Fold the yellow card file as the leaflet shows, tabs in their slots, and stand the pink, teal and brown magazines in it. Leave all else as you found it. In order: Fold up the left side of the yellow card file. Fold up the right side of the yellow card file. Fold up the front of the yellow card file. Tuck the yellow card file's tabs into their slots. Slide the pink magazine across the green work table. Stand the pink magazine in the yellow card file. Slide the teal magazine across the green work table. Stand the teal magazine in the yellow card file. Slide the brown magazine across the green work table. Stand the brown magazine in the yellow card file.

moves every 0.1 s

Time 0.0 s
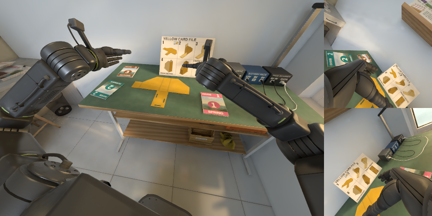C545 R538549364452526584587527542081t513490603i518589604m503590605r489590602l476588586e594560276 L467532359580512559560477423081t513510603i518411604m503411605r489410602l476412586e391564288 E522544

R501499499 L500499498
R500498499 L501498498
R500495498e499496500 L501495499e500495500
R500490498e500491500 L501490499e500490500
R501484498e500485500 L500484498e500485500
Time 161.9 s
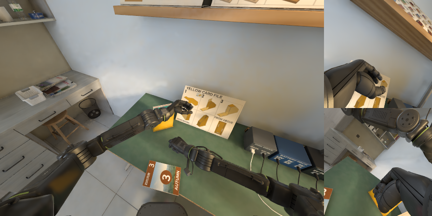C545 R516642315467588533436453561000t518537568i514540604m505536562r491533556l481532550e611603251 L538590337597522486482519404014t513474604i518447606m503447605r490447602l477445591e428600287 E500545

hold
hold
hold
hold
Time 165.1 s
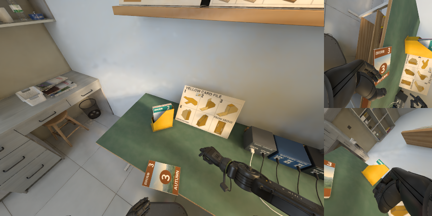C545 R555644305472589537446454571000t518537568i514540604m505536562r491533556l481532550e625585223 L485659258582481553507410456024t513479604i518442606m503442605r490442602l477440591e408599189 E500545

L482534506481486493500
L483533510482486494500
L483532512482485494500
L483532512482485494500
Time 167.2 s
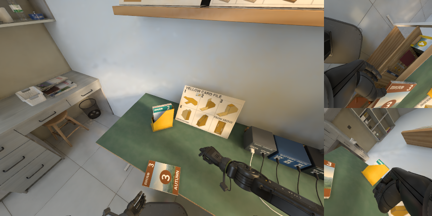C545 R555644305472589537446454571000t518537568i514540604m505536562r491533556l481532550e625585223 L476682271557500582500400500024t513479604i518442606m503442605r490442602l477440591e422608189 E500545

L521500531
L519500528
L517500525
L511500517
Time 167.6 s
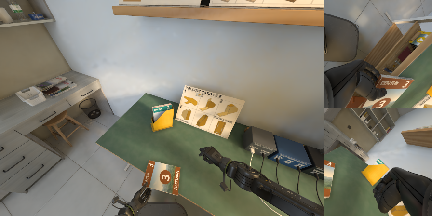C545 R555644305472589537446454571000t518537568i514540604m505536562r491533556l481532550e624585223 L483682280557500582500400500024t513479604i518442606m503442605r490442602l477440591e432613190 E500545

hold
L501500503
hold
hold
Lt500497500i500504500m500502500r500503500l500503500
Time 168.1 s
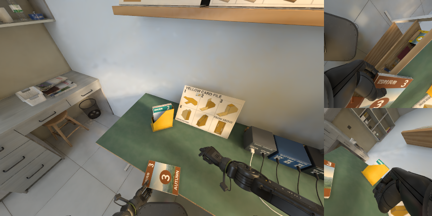C545 R555644305472589537446454571000t518537568i514540604m505536562r491533556l481532550e625585223 L483682281557500582500400500024t513479604i518442606m503442605r490442602l477440591e435614191 E500545

Lt500494500i500506500m500504500r500505500l500505500
Li500506500m500504500r500505500
Lt500496500i500506500m500504500r500505500l500505500
Lt500496500i500506500m500504500r500505500l500505500
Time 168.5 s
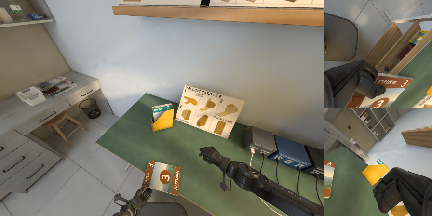C545 R555644305472589537446454571000t518537568i514540604m505536562r491533556l481532550e624585223 L483682281557500582500400500014t513474604i518448606m503446605r490447602l477445591e435614191 E500545

Lt500496500i500506499m500504500r500505500
Lt500496500i500507499m500505500r500505500l500504500
Lt500496500i500504500m500505500r500505500l500505500
Lt500501500i500501500m500505500r500505500
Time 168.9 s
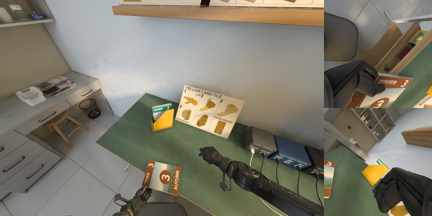C545 R555644305472589537446454571000t518537568i514540604m505536562r491533556l481532550e625585223 L483683281557500582500400500006t513471605i518453606m503452605r490453603l477451592e435614191 E500545

L500499500m500505500r500500499l500505500
Lt501490497i499507498m501502499r500502499l500506500
Lt503472488i499515494m501504497r500503499
Lt506459476i498523488m501508494r501505498
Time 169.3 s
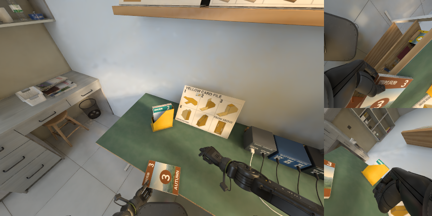C545 R555644305472589537446454571000t518537568i514540604m505536562r491533556l481532550e625585223 L483682281557500582500400500004t513471605i518455606m504454605r489455602l476456592e435614191 E500545

Lt507457471i497525486m501510494r501506497l502503499
L499499500r501506497l502504498
L498492502
L497483505e504496493
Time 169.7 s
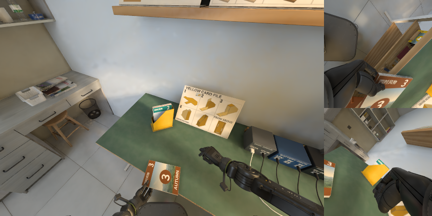C545 R555644305472589537446454571000t518537568i514540604m505536562r491533556l481532550e624585223 L483682282557500582501400500002t514469604i518455606m506455604r490455602l477457592e435614190 E500545

L496470514502501501500i497526485l501503499
L493460523505503504500
L491454530510505508500
L490453534514507511500
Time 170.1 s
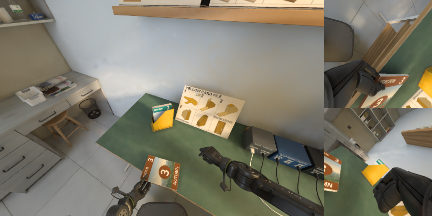C545 R555644305472589537446454571000t518537568i514540604m505536562r491533556l481532550e624585223 L482670288559499580505400495002t514470604i518455606m506455604r490456601l477458591e438613188 E500545

L489455536517508513500
L488457537517508514500
L488458538517508514500
L488459538518508514500
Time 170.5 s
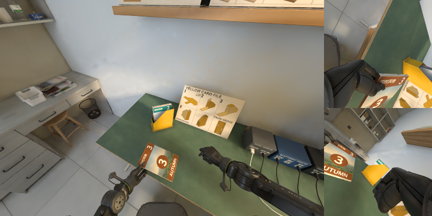C545 R555644305472589537446454571000t518537568i514540604m505536562r491533556l481532550e625585223 L478655300567495574520405475002t514470604i518455606m506455604r490456601l477459591e437615192 E500545

L488460538518509514500e477509528
L488462537517509514500e474509531
L488462538517509514500e472508534
L488463537517508514500t505458471r501504499l502501500e472506536
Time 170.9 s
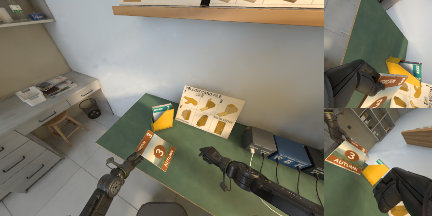C545 R555644305472589537446454571000t518537568i514540604m505536562r491533556l481532550e624585222 L475642313576494565532417455002t514470604i518455606m506455604r490457601l477459591e429619202 E500545

L488464537518508514500e471504538
L489465536518509515500
L488466536517509515500
L488467536517509514500
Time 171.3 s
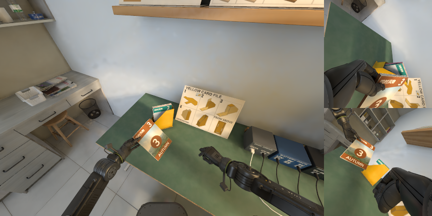C545 R555644305472589537446454571000t518537568i514540604m505536562r491533556l481532550e625585222 L472630325583496555539435435002t514470604i518455606m506455604r490457602l479458592e419620215 E500545

L488468536517508514500
L488469536517508514500
L489469535517508514500
L489470534517509514500m498509496r500504498l499501499
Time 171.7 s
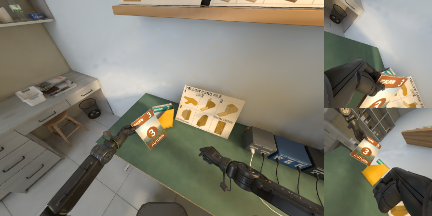C545 R555644305472589537446454571000t518537568i514540604m505536562r491533556l481532550e625585222 L468620337589500546541456420002t514470604i518455606m506455604r490457602l479459592e409616230 E500545

L489471534517509514500
L489472534517509515500
L489474534517508515500i497527484m500507497
L489475533517509515500
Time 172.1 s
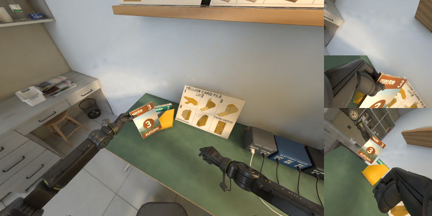C545 R555644305472589537446454571000t518537568i514540604m505536562r491533556l481532550e625585222 L466611349593508537538480410001t514469604i518455606m504456604r490457601l478459591e399606246 E500545

L489477533517509514500
L488479533517508514500
L488485529514507512500
L490490523511505510500
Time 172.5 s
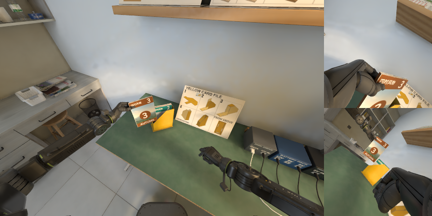C545 R555644305472589537446454571000t518537568i514540604m505536562r491533556l481532550e625585222 L463605360594517530530504405001t514469604i518455606m504456604r490457601l478459591e391591261 E500545

L493494513507503507500
hold
hold
hold
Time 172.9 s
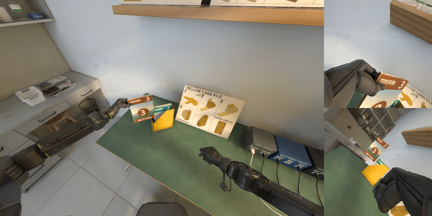C545 R555644305472589537446454571000t518537568i514540604m505536562r491533556l481532550e625585222 L461604364594521528527511404001t514469604i518455606m504456604r490457601l478459591e390585265 E500545

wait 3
Lt505459472l499500500
hold
L500498497
hold
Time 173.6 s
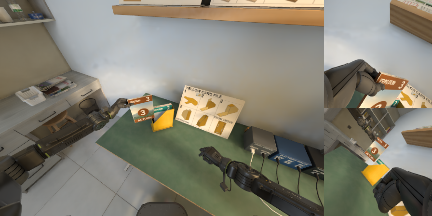C545 R555644305472589537446454571000t518537568i514540604m505536562r491533556l481532550e625585222 L461604364594521528527511404001t514469604i518455606m504456604r490457601l477459591e390585265 E500545

hold
hold
L501499499
hold
L509502502501500499500
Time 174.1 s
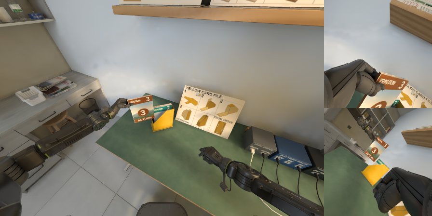C545 R555644305472589537446454571000t518537568i514540604m505536562r491533556l481532550e625585222 L461604363594521528527511404001t514469604i518455606m504456604r490457601l477458591e390585265 E500545

L524506507
L538510511
L546511514501500499500
L548512515
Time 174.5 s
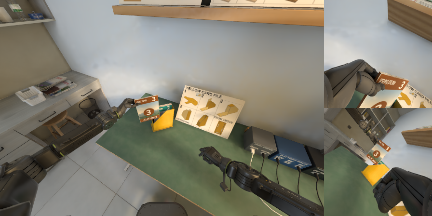C545 R555644305472589537446454571000t518537568i514540604m505536562r491533556l481532550e625585222 L469606366594520528526512404001t514469604i518455606m504456604r490457601l477458591e398593269 E500545

L549512515
L547513514501500500500
L544515512i497528483m499506497l501501500
L537521510
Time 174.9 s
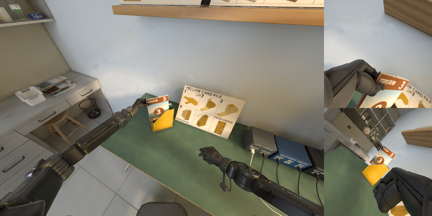C545 R555644305472589537446454571000t518537568i514540604m505536562r491533556l481532550e625585222 L487611372594519528526513404001t514469604i518455606m504455604r490457601l477458591e412602275 E500545

L526529506
L515537501m501504499
L505543497
L500544495
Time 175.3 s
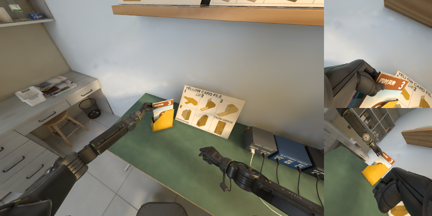C545 R555644304472589537446454571000t518537568i514540604m505536562r491533556l481532550e624585222 L494623374594519528526513404001t514469604i518455606m503455605r490457601l478459591e420606277 E500545

L498540495t504459473m500506497
L498534496
L499529497
L499521498
